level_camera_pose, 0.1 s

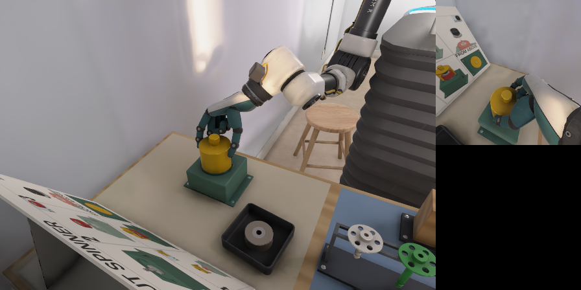R -32 375 474, -25 86 -46, -90 -3 44, 44, tips 22 7 124, 15 88 125, 6 44 63, -11 43 56, -22 42 51. Base. Camera 486, -5 61 79, 100 8 0
R492594368475586454410497544044t500500500i500500500m500500500r500500500l500500500 B500500500

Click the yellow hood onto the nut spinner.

R492595368478586454410500544029t495531495i503468496
